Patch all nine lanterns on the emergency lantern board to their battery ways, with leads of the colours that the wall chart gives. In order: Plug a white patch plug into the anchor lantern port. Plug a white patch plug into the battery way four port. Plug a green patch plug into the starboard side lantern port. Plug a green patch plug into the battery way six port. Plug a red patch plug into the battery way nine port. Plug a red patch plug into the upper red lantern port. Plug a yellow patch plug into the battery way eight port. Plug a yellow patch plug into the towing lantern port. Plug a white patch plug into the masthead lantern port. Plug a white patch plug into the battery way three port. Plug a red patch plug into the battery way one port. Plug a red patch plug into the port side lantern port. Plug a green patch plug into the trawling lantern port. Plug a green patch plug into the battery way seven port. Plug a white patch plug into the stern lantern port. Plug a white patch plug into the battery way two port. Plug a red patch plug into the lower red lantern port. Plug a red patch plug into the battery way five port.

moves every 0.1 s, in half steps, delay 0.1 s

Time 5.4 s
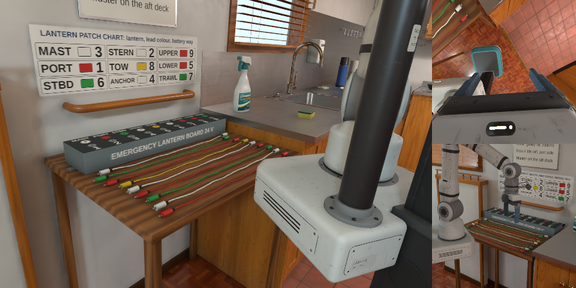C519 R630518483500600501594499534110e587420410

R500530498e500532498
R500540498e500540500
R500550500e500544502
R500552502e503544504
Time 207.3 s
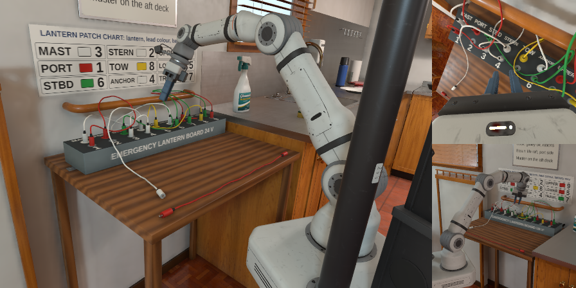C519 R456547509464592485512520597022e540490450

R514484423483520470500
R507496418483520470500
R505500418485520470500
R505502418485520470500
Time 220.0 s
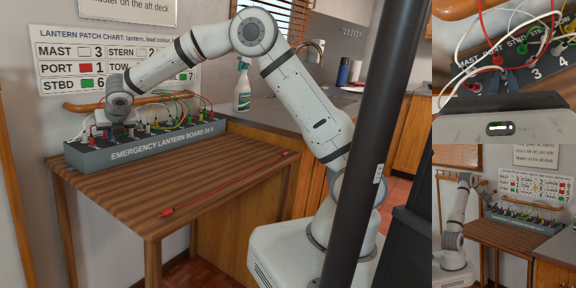C519 R420574477468575558588501548013e520491420

hold
hold
hold
hold
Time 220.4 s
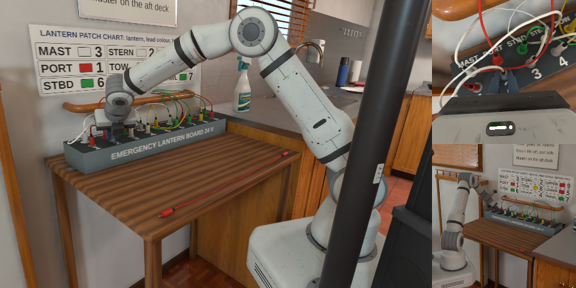C519 R420574477468575558588501548013e520491420

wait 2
R502512500
R502502500497500496510
R502498500
hold
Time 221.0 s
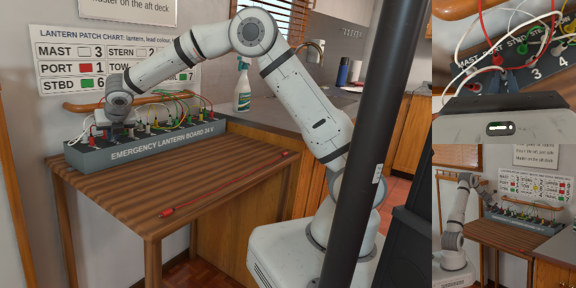C519 R420574477468576557588500548013e520491420

hold
R502496498
R508480485
R516458471500500498500
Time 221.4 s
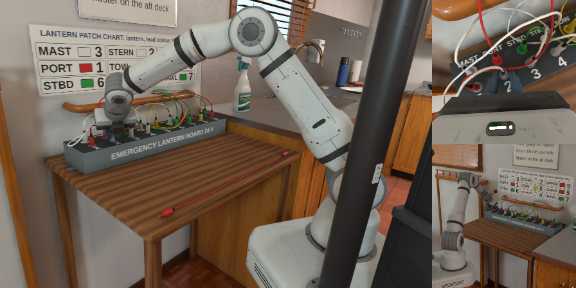C519 R420574477469576557588500548023e521490419

R523436458498492490500
R527424453497484480500
R530418450496478474500
R536420449497476470500
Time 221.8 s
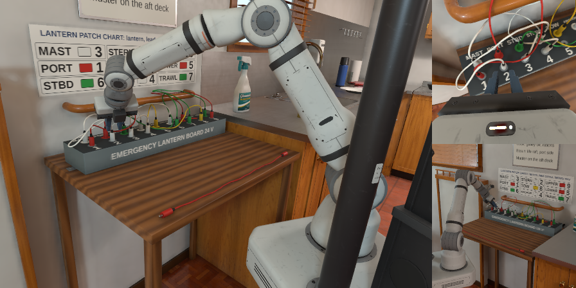C519 R425560468472580554584493554023e529483415

R550428459497476468500
R564438471497474468500
R582458493495474468500
R595480511495476468500
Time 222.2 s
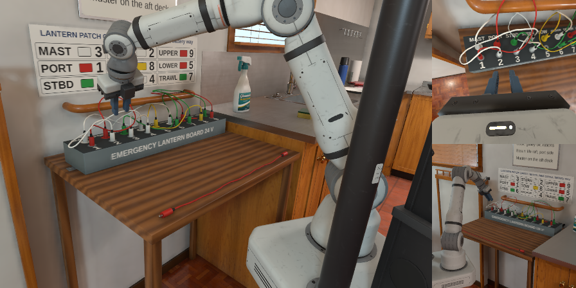C519 R437546460481586547569477569023e539477412

R599500524497476468500
R600510528496474466500
R600516528496474466500
R598518529497476468500
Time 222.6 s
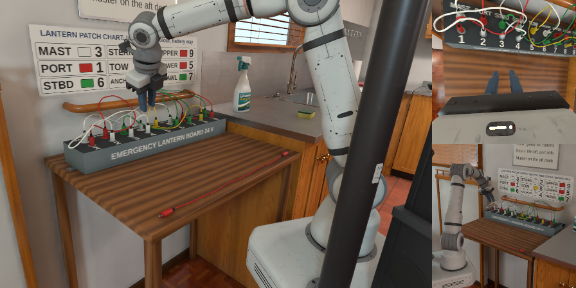C519 R457546465493590542548466581023e550473413

R596520529497476468500
R596520529497476468500
R596520529497476468500
R598520527497474468500
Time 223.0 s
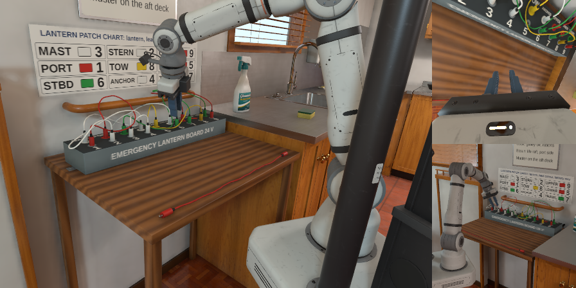C519 R478550471506591540524460588023e558470413

R596520527497474468500
R596520529497476468500
R596518529497476468500
R596520529497476468500
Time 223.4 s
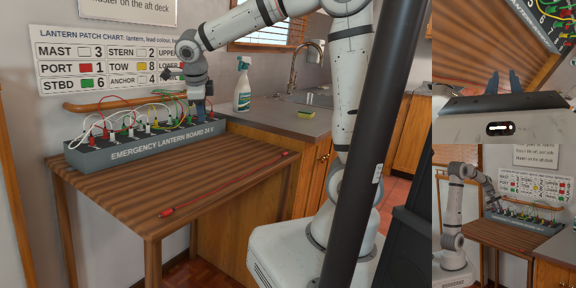C519 R498554477519590540498459591023e565469412

R596520527497476468500
R594520529497474468500
R594518529497474470500
R596518527497476470500
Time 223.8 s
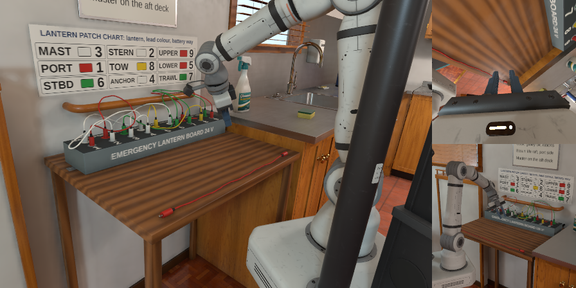C519 R518558483531585543472465589023e570468411

R596520527497476468500
R594520529497474468500
R594520529497474468500
R594520529499476470500
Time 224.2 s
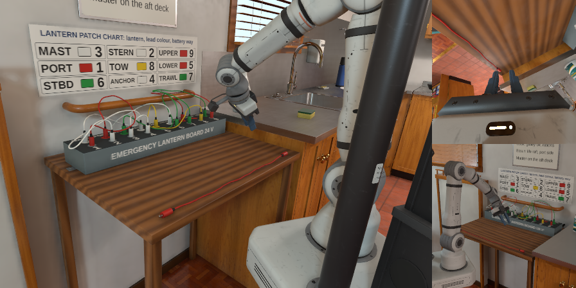C519 R538563489541578547449477583023e574467409

R592526528499476470500
R586536528497474468500
R574554528497474468500
R557568525497478472500
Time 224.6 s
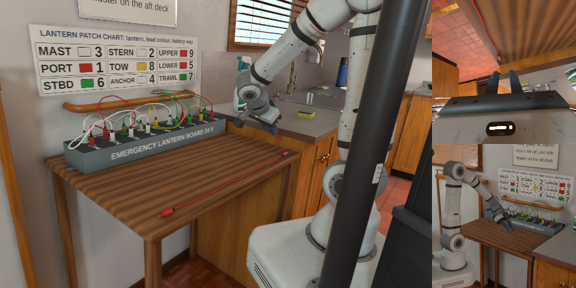C519 R557569495548569554431492572023e574467412

R536572520499486484500
R521564515501494494500
R510538509
R502514502
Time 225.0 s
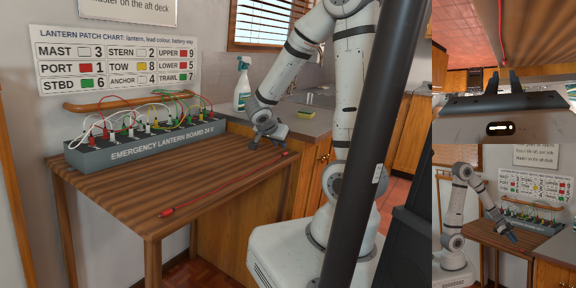C519 R564582498551565557425500566023e568469421

hold
hold
hold
hold
R511504516
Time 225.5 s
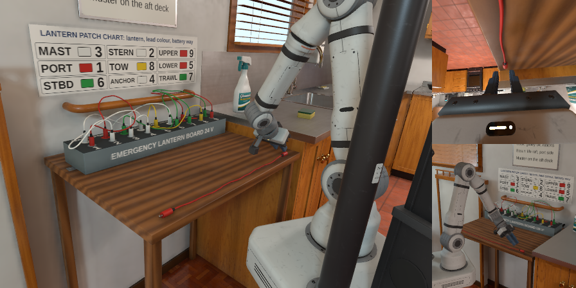C519 R565584499551564557425500566023e567470422

R522508533
R529516538
R526522534
R521528527
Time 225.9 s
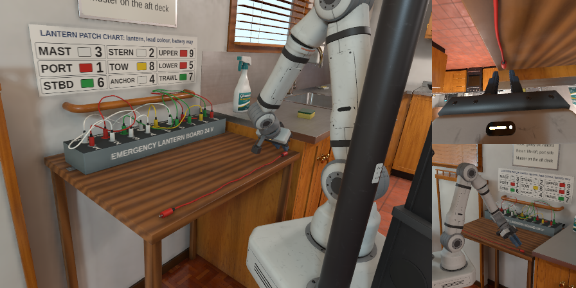C519 R568586504550565557425500566023e567471426

R513530518
R508526509
R505520503
R502512502
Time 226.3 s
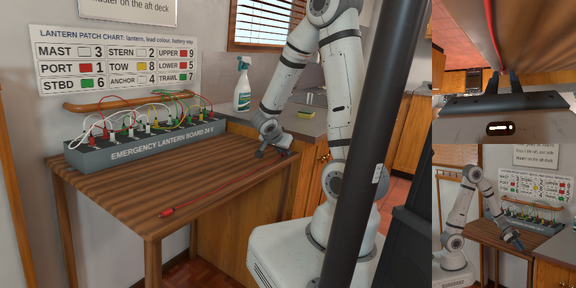C519 R572592508551564557425500566023e565473433

hold
R500502500
R500502500500500500484
hold
hold
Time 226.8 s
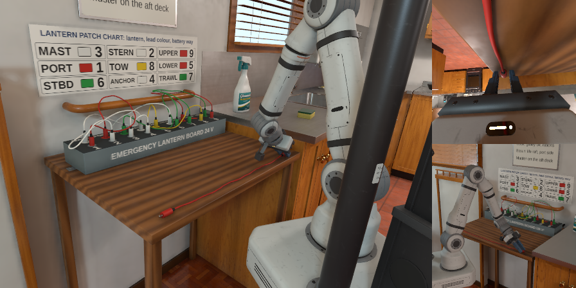C519 R572593508551564558425500566022e564474435

hold
hold
hold
R498478502
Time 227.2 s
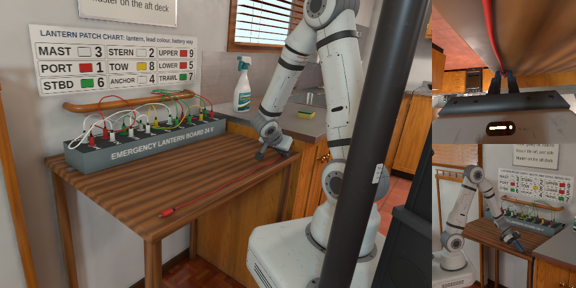C519 R572593508551564558425500566013e564474435

R496454503498502502500
R491432506494506511500
R480424511487508520500
R463422524484510527500
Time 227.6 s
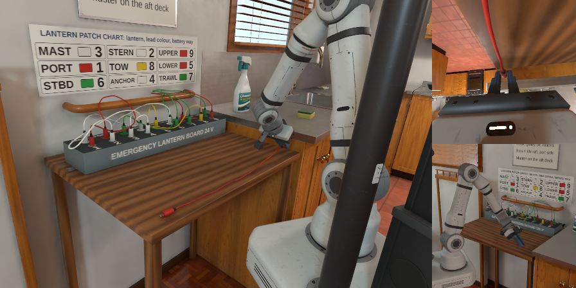C519 R570581510547570553427497569013e571470424

R447426533483512529500
R436434541483512531500
R428440544483512533500
R426444545483512533500
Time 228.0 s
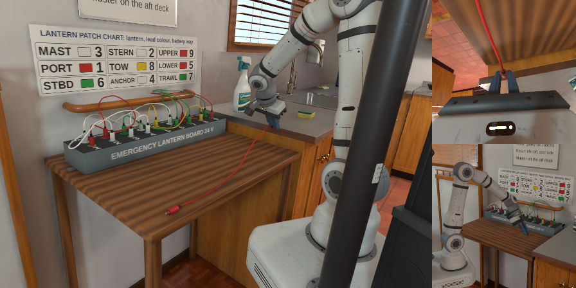C519 R559568516536583542434491575013e573469421

R425448547481512533500
R425448547481512533500
R425448547483514533500
R425446547483514531500
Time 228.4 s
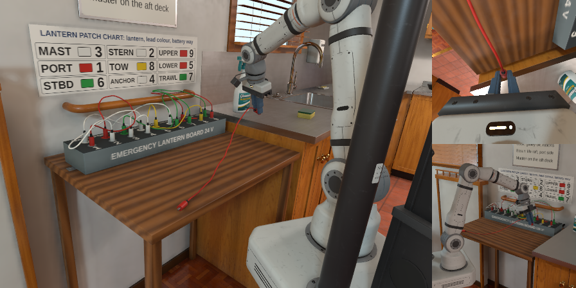C519 R543556526518595527444487582013e570471429

R423448547483512531500
R423450549483512533500
R421456549483512533500
R419466552483512533500
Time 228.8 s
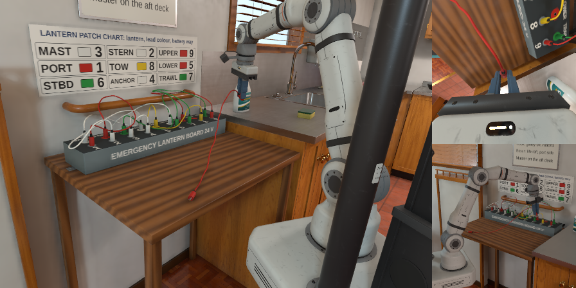C519 R525544538495599513456486589013e564478445

R413476553483512533500
R413486553481514533500
R414494555481514533500
R414500555483512533500
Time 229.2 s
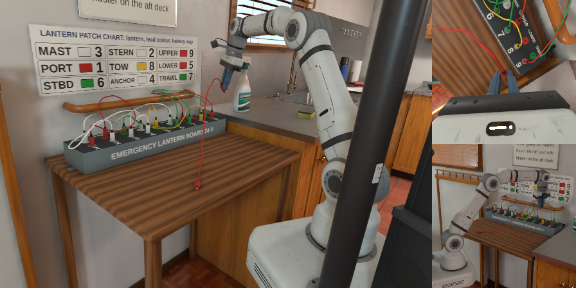C519 R509540547475597503466489593013e560487458

R413502551483512533500
R416508544483514533500
R422520541483514533500
R433546537483514533500
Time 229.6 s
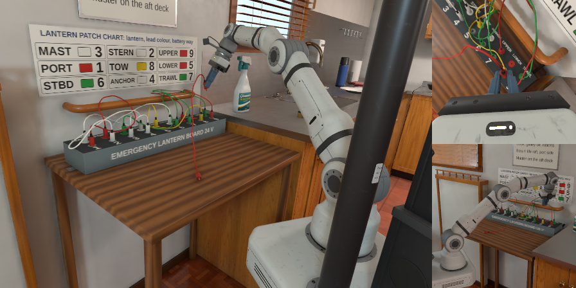C519 R489542558450587493478495597013e552508477

R449572535483512531500
R468590528489510522500
R483594521496506511500
R493580509498502502500
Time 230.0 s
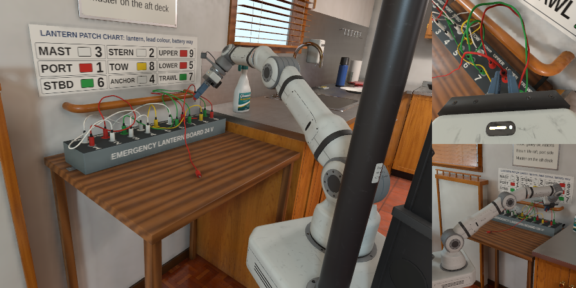C519 R482556564437577490484500599013e552516483

R499562506
R500534502
hold
hold
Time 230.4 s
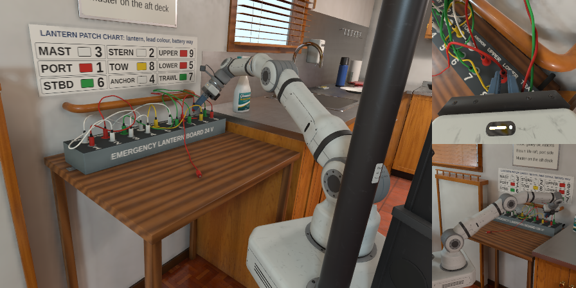C519 R481567565437577490484500599013e551519484

hold
hold
R502504498
R503508495
R503508493
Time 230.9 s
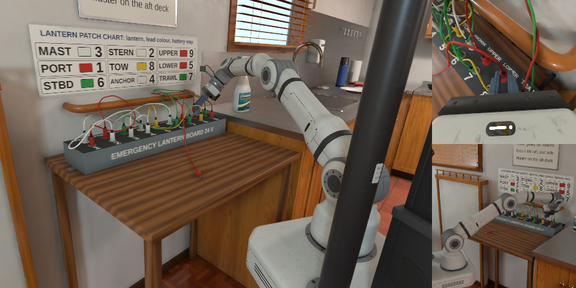C519 R481568565437577490484500599013e551519484

R503508493
R503510493
R504510497
R502510500
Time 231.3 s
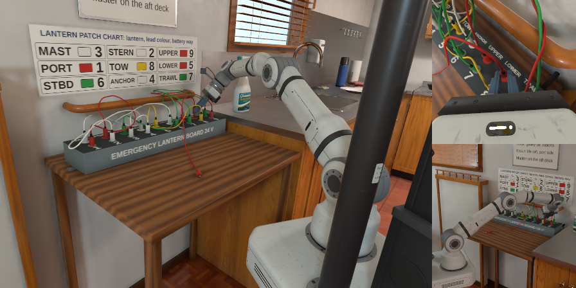C519 R482570564437577490484500599013e552517483

R500512500
R500512500
R500512500
R502512500
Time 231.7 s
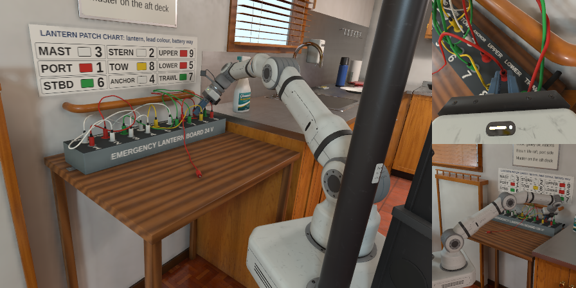C519 R482572564437577490484500599013e552517483

R502512500
R502514500
R502518500
R502520500
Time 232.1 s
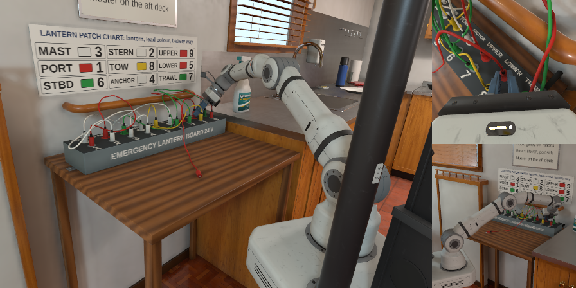C519 R482573564436576490484499599013e552517483

R502524500
R502528500
R502530500
R502526500
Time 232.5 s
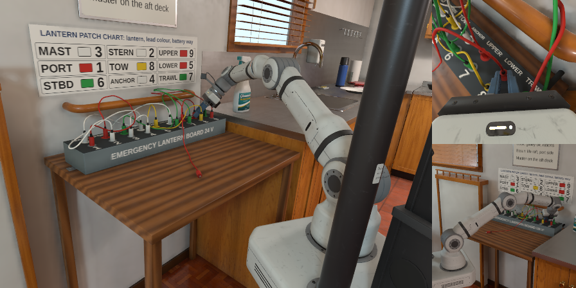C519 R482575564436576490484499599013e552517483

hold
hold
R502514500
R502504500497500496510
R502500500499500496509
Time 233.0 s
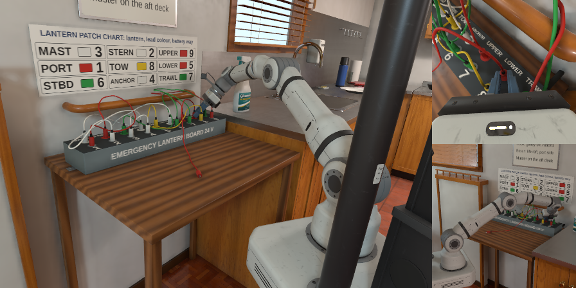C519 R482575564436576490484499599013e552517483

hold
hold
R502494498
R514478500
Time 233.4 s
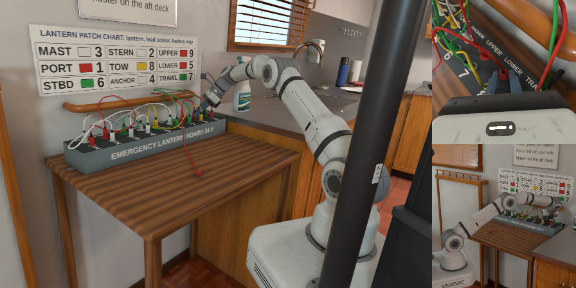C519 R482575564437577490485500599022e552517483

R531456503498502498500
R547438504492508491500
R553430503487516480500
R554426497484522474500
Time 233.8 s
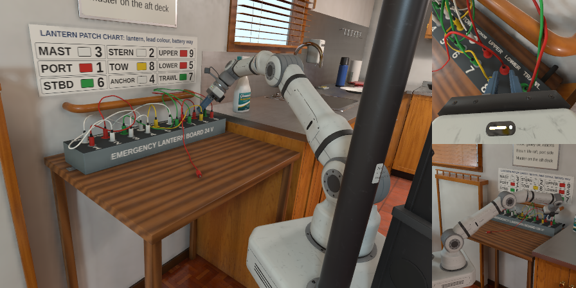C519 R489565564440579490488504599022e555514482

R558424493481524473500
R555426479481522473500
R546434462481522473500
R525450445481522473500
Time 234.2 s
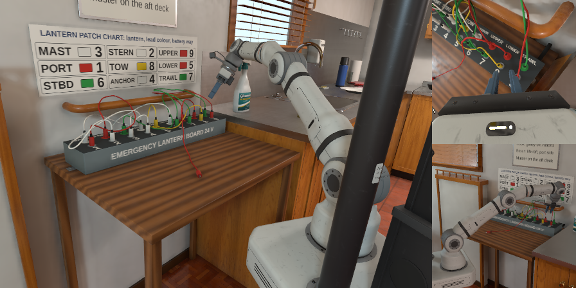C519 R501550561454588488507517598022e557510480

R505470432479522471500
R492488424479522471500
R484496417481522471500
R485496411481522473500
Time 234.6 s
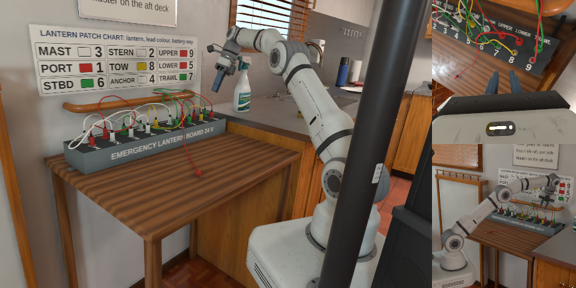C519 R502544547470594481528528592022e553501472

R485500411481522473500
R485502409481522473500
R487502409481522473500
R487508409481522473500
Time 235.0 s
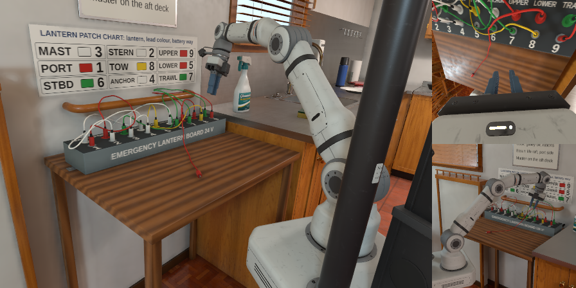C519 R498544528485595472548532582022e550493461

R487514411481524473500
R485522411479524473500
R488528413479522473500
R488536417479522473500
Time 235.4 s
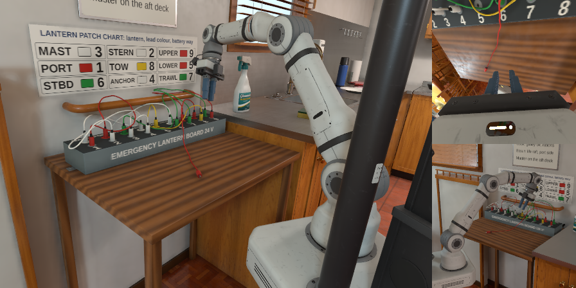C519 R495548509498592460568530567022e547489454

R488538417481522473500
R486540417481522473500
R487540419481522473500
R489542421481522473500
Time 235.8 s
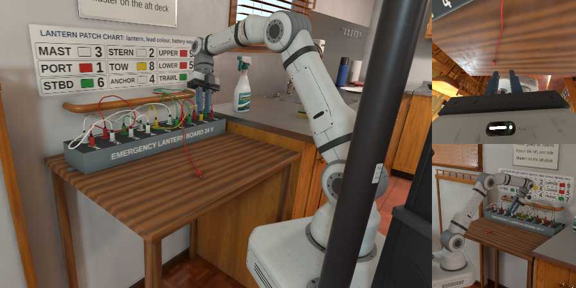C519 R493556492508585448583523551022e544488451

R489544421481522473500
R489550423479524473500
R491556431479524473500
R495564442482522475500
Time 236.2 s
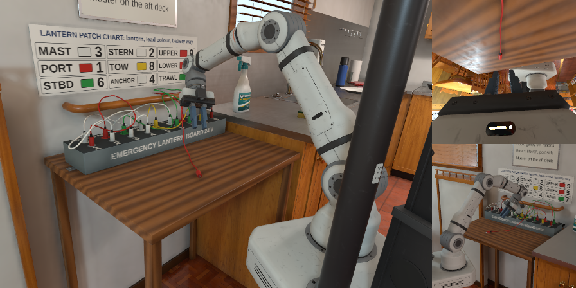C519 R490565477514576436592513536022e541489449

R496570452484520476500
R500572465489514484500
R502564477494508491500
R502536488
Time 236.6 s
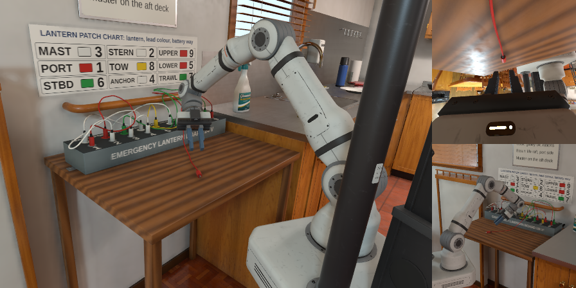C519 R490581466516565426598500521022e535495453

R501512496
hold
hold
R503502483500498502500
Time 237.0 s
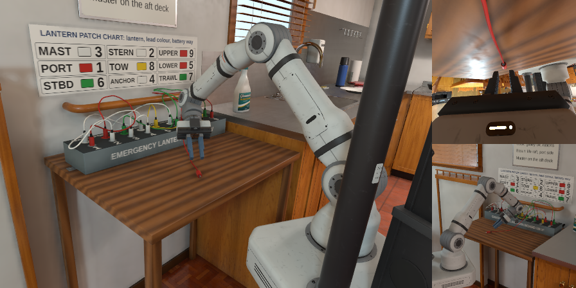C519 R490584465516564425598499520022e534495453

R508508464500496502500
R511514454500494500500
R509522458500494500500
R507526468
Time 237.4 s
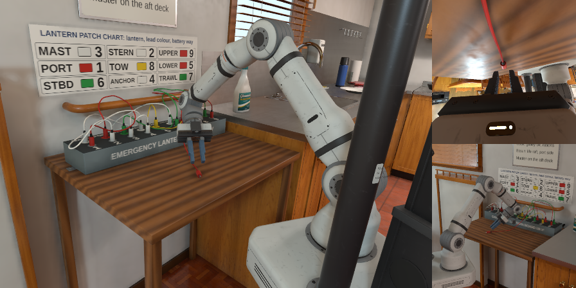C519 R491587458518565426597500523022e534493449

R505528479
R502526489
R501520494
R500510498
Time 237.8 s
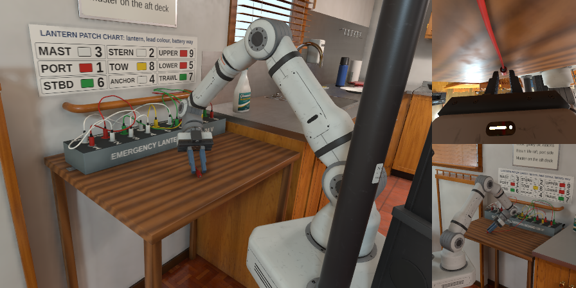C519 R492592454518564426597500524022e533494449

hold
R500502500
R500502500500500500484
hold
hold
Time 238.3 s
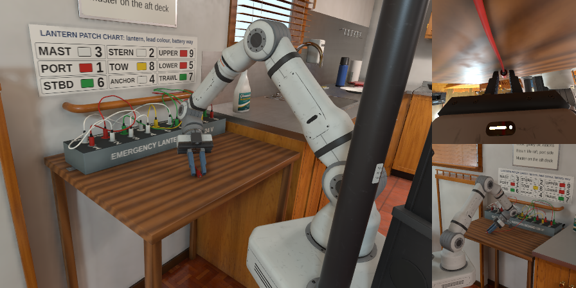C519 R492593454518564426597500524022e533494449

hold
hold
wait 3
R500478502
R501454504502498502500
